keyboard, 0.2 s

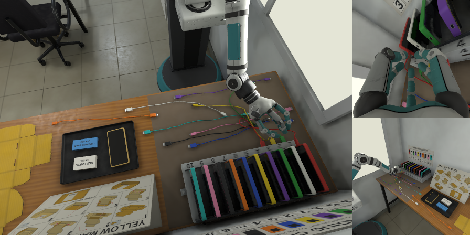R 385 660 222, 62 23 -75, 6 94 33, 35, tips 0 -25 147, 24 -8 147, 15 20 146, -15 21 147, -24 -8 147. Base. Camera 1599, -2 92 39, 100 2 0

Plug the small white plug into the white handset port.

> a3 r1 w2 q1 j1 z7 thumb 0 -5 0 index 4 -1 0 middle 3 4 0 ring -4 4 0 little -5 -1 0
